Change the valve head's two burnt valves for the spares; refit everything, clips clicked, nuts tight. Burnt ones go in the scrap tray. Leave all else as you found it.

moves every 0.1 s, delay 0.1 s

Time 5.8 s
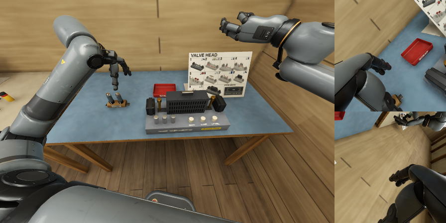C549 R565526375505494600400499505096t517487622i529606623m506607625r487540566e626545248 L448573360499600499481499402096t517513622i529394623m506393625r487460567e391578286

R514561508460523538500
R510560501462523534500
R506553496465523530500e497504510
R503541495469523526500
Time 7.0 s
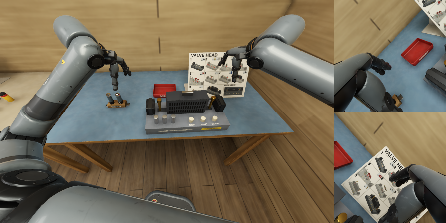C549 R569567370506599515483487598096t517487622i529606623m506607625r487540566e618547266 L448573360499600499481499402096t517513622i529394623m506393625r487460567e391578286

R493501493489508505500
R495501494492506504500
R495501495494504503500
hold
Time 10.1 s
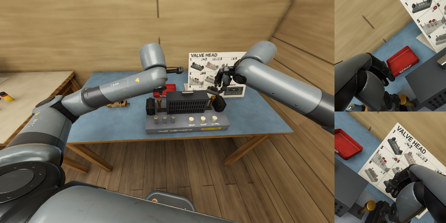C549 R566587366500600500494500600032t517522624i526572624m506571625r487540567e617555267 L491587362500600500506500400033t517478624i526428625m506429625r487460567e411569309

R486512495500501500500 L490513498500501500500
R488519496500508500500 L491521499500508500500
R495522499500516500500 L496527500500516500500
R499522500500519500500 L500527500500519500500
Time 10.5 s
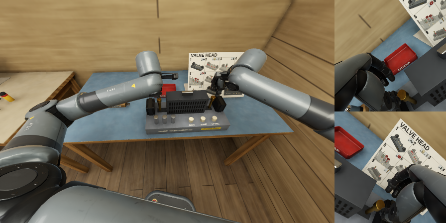C549 R562594365500600500506500600032t517522624i526572624m506571625r487540567e616559269 L488595361500600500494500400033t517478624i526428625m506429625r487460567e405572304

R501522500500520500500t500503500i500498500m500497500e494508507 L500522500500520500500t500497500i500503500m500503500
R501517500500520500500t500505499m500498499 L500516500500520500500t501495499i500503499m500502499
R500512500500522500500t501516496i499493498m500492497r500500498 L500512500500521500500t501484496i499508498m500507497r500500498
R499507500500534500500t500501500i500499500m500499500r500501500 L499507500500524499500t500498500i500502500m500501500r500500499
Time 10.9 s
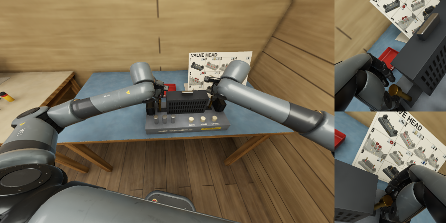C549 R562602365499600500536500593022t517529622i525568624m506567623r487540566e613563272 L488603361499600500465500406023t517472622i525433624m506432623r487460566e400573299

R499503500500545500500t501507498i500496499m500496499r500500498 L499502500500528499500t501491498i500504499m500504499r500500498
R499501500500538499500t502518494i499490498m500490497r500500497 L499501502500524500500t502480494i499509498m500508498r500500497e491489495
R499500500500524499500t504531486i499483495m500484493r500500497 L500500502500518500500t504468486i499516495m500515494
R500499499500511499500t504528488r500500497 L500499501500510500500r500500497
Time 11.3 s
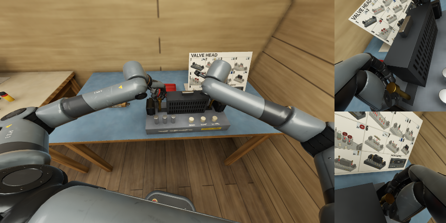C549 R562603365500600501577500563016t517534621i525567624m506565623r487540563e604566281 L489604361500600500435500424016t518469622i525435624m506438622r487460563e396569297

Rt504529487i499482494m500483493r500500497 Lt503467485i499517494m500512495r500500497
Lt503468486i499518494
R501500499499496500500t504528487r500500497 L501499501500496500500r500500497
R501500499499477500500e518493485 L501500501500477500500
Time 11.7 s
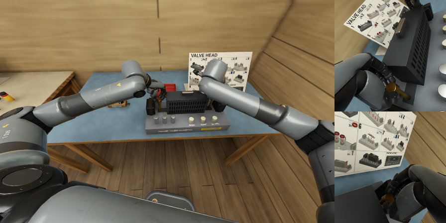C549 R562602365500600501579499561015t517534622i525567624m506565624r487540560e603567282 L488604361500600500433500426015t518469622i525435624m506438622r487460560e396569296

R501500500499455501500 L501500501500456500500t503470488i499516495m500511496r500499498
R501500500499445501500r500501498 L500500501500444500500t503473489i499514495m500510496r500499498
R501500500499443500500 L501501502500442500500t503475490i499513496m500509496
R500501501500443500500e520486475 L500501502500443499500t503477492i499512497m500508497r500499499
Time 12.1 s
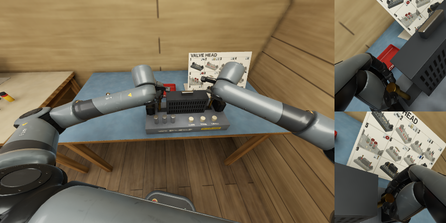C549 R562602365500600499517501598015t517534622i525567624m506565624r487541557e614562270 L488603361500600500500500400015t516469622i525436624m506438623r487459557e405576303

R499501501500445501500i499483495r500501499 L500501502500445499500t503480493i499510497m500506498e545509524
R499500501500451501500e507484493 L501501502500451500500t503481494i499509497e534477528
R498500501500458501500t504527488i499484495m500484493r500501499 L502501502499458501500t503482494i499508497m500505498r500499500e521442530
R497500501500462500500t503522491i499487496m500487495 L500501502500461500500t503486496i500506498m500505498e520431526
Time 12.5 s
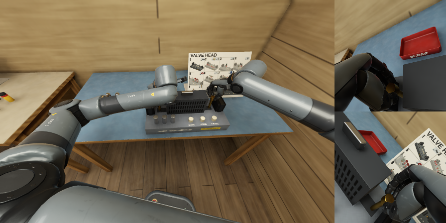C549 R562602365500600500454501589015t517534622i525566624m506565624r486542556e618557266 L488604361500600500559500420016t515469622i525436624m506437623r486458557e417574311

R497500500500471501500t501509497i500495499m500495498 L498500501500469500500t502495499i500502500m500502500e516449515
R496500500500480501500t501500500i500501500m500501500r500499501 L498500501500479500500t501500500i500500501m500500501r500501500e513469508
R496500500499490500500t501500500i500502500m500502500 L498500501500489500500t501501500i500499500m500499500
R497500500499499500500t501500500i500503500m500503500 L499500501500498500500t501501500i500498500m500498500e502492501
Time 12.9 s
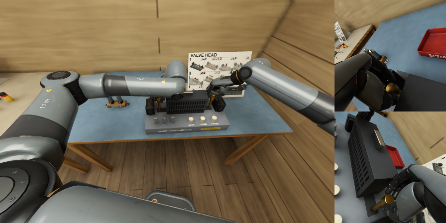C549 R562602365500600500424499566019t516531622i525566624m506566624r487542557e616557268 L488604361500600500585500448019t514471623i525435625m506436624r486458557e423553318

R499501500499517499500t501501499i500502500 L499500501500517500500t501501500i500497500m500497500e488486497
R499501500500536499500m500501500e507499489 L499499501500535500500i500498500m500498500
R498499499501546500500t501502499m500499500 L498499500500545500500
R498499499501549500500t501503499i500498500 L498499499501548500500m500501500
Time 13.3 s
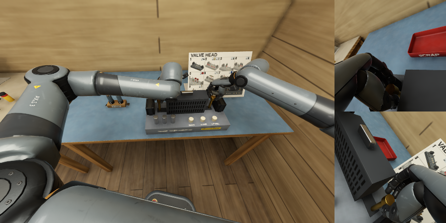C549 R562603365500600499457501590022t517530622i525568624m506568624r487542557e618557266 L488604361500600499557500418024t516474623i525432624m506434624r487458557e415547315

R499499500501551500500t500500501i500502501m500501501r500500502 L499500500501550500500t500499499i500501500
R500500501501554500500i500501500m500499500r500499509 L499500501500554500500e459488471
R501500501501556499500t500504500i500498500m500496499r500499506 L500500500500556500500
R500498500501556499500t500495501i500499500m500499500r500500506 L500498500501555499500
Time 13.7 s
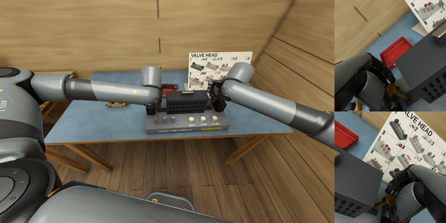C549 R562603365499600499522502597022t517530623i526569624m506568625r487541563e616559269 L488604361499600499493499400023t516474622i525433624m506435624r487458557e403544307

R499498500501552499500t500499501i500498500r500500503 L499498500501551499500t501503501i500503500m500501501r500502510
R500499500501538498500t501505499i500497499m500496499 L499498501501536499500t501498501i500502500
R501499499501522498500t502521493i499489497m500489496r500500498 L500498501501520499500t502485497i499507498m500506498r500500505e497492495
R501498499501510499500t504532486i499483495m500482493r500500497 L501498500500509499500t503472490i499514495m500512494r500499498
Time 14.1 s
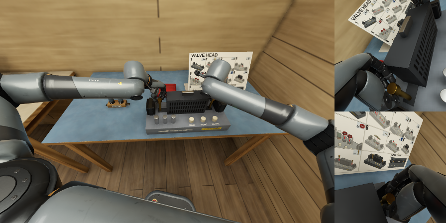C549 R562603365499600500576501565019t517532623i525568624m506567625r487541566e606564280 L489604361500600500436500423021t517473623i525435625m506436624r487460565e395540298

R501498499500499500500t504531485i499482494m500483492r500500497 L501498499500498500500t504466486i499517494m500515493r500500497
R502498499500478500500i498481494m500482492r500500497 L501498499500477500500m500510495r500500497e503512505
R502498499501459500500r500500497 L501499500500458500500t505466485i498519493m500512495r500500497
R502498499501449500500r500500497e530488468 L502499500500448499500t506468486m500512495
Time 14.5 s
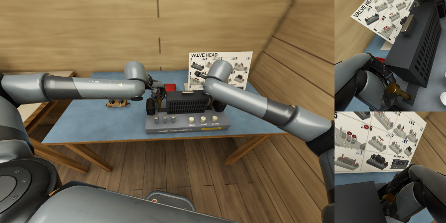C549 R562603365500600499556501583015t518535622i525567624m506566624r487541562e610563276 L488604361499600499459499409015t515470622i525436624m506441622r487459561e397543300

R501498500500445500500t503529487i499483495m500483493r500500497 L501499500500444499500t506472489i499516495m500510496r500500497
R501498501500443500500t503527488i499484495m500484493 L501499500500442499500t506476491i499513496m500508497
R500498501500444501500t503525489i499485495m500485494r500501498e513484483 L502499501500443500500t506481494i499510497m500506498r500499498e544507531
R500499501501447501500t503523491i499487496m500486495r500501498 L502499501500446500500t506485496i499508498m500504499r500499498
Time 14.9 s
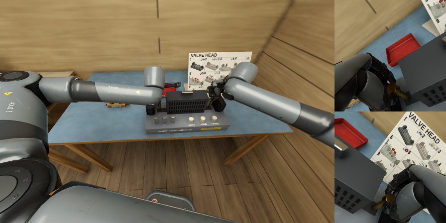C549 R562603365500600499477501597015t517534622i525566624m506566624r487541558e618557266 L488604361500600499539499408015t514470623i525437624m506441623r487459558e410548312

R499499501500451500500t502521492i499488497m500487495e501494498 L502500501500450500500t506488497i499507498m500502500e543495522
R498498501500463500500t502520492i499489497m500489495r500501499e495496509 L502499501500462500500t505490498i499506499m500501500r500499499e535487515
R497499501500481501500t502519493i499491497m500490496 L501499502501481501500t504491498
Rt503518494i499493498m500491497 Lt505489497i499507498
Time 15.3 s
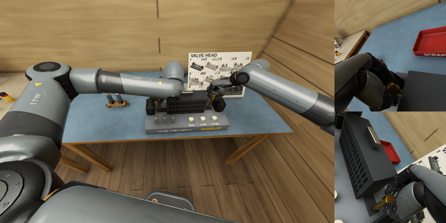C549 R562603365500600500432500574016t516533623i525565624m506565624r487542557e617556267 L488604361500600499579500439016t515471623i525436625m506440623r487458557e421546317

Lr500499500
Rt503520493i499492498m500491496
R497499500500497500500t501511497i500496499m500496498 L501500502500496499500t502495499i500503499m500501500e503496501
R497499500500491500500t500501500i500501500m500501500 L501500502500491499500t499500500i500500501m500499500r500501500e507490502
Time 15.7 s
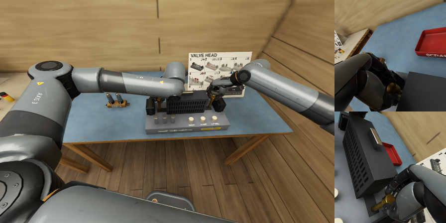C549 R562603365500600500430500571017t516532623i525565624m506565625r486542557e617556268 L488604361500600499581500442017t515471623i525436625m506440623r486457556e423545318

R497499500500490500500t500499500m500501500 L501500502500490500500t500501500i500499500
Rt500500499i500502500m500502500 Lt501501500i500498500m500498500
R500501501499509499500t501500499i500503500m500502500 L500499501501508500500t501502500i500498500m500498500e495487497
R500500500499529499500i500504500 L500499501501528500500t501502500i500497500m500497500e482478491
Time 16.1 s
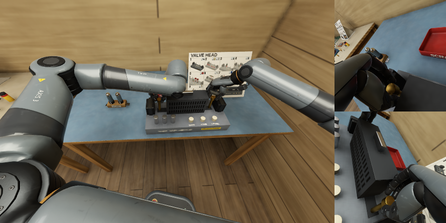C549 R562602365499600500425499566021t516528623i525565624m506567625r486542557e616556269 L488604361500600499585500447021t515473623i525434625m506437623r487458556e425543319

R500500499500543499500e507501488 L499499500501542500500t500502500
R499500498501548499500i500500501 L499499499500547500500e460497481
R499500499500550500500t500501500i500498500 L499500499500549500500
R499501501500552500500t500498500i500498500r500499503 L499500501500552500500t501499500i500499500m500498501r500501504
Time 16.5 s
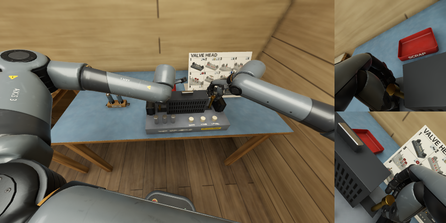C549 R562602365499600499485501599023t517529623i525568625m506568625r486542557e618557266 L488603361499600499531500405025t515475623i525432625m506435623r487458556e410537311

R500501501501555499500 L499500501500554500500m500497501r500501505
R500500500501556499500 L499500500501555499500r500501505e469493472
R500499499501555499500t500499501m500499500r500499508 L499499499501554499500t501499500i500503499m500500501r500501507
R500499499500543498500t500503501i500501500 L500498500501542499500t501495500i499506499m500504500
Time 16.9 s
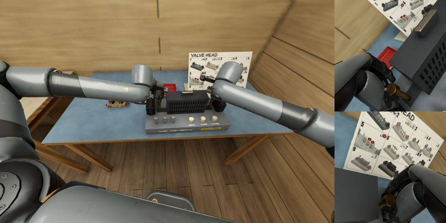C549 R562602365498600500552501585025t516526623i525567624m506568625r487541560e612561274 L488604361499600500462499408026t516475623i525431625m506433624r487459562e399536302

R500500499500528498500m500499500e482501518 L500499501500526499500
R501500498500514499500t500501500i500499500m500498499 L501499501500513499500i500501500
R502500498t501509497i500494499m500493498r500500499 Lt501491498i500503499m500504498r500500499
R501499499500486499500t503522492i499487497m500487495r500500497 L500499499500486500500t502477492i499510497m500510496r500500497
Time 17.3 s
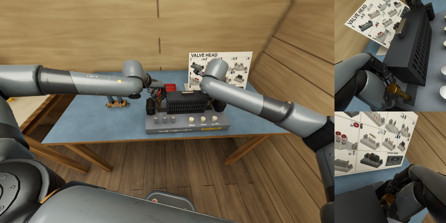C549 R562602365499600500579501562020t517531623i525568625m506567624r487541567e604562282 L488604361500600500432500426019t517472624i525435624m506437624r487460566e396534298

R500500500500465499500t504532486i498481494m500483493 L500500500499464500500t504465485i499516494m500514493
R501499500500451500500t504528488m500485494r500500497 L501500500500450500500t504469487m500511495r500500497
R501500500500446501500t503522491i499485495m500487495r500500497 L501499501500445499500i499516494m500512495r500500497
R500500500500445500500t504526489i499484495m500485494r500500497e522487472 L502499501500444499500t505472488i499515495m500511495r500500497
